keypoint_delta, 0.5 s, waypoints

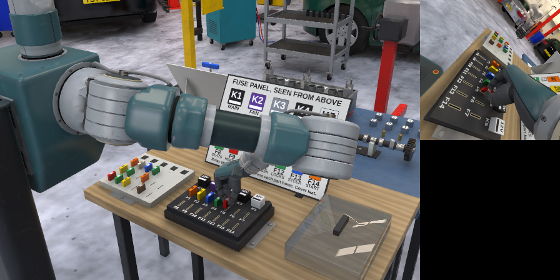R 20 686 952, -3 100 3, -79 -4 61, 0, tips 15 39 124, 16 56 125, 7 45 64, -10 43 57, -21 42 52. Base. Camera 1610, -2 47 88, 100 4 0

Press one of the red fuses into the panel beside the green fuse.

R501517498500500501500500501t504533482i507466480m500500499r500500499l500500499 B500500500
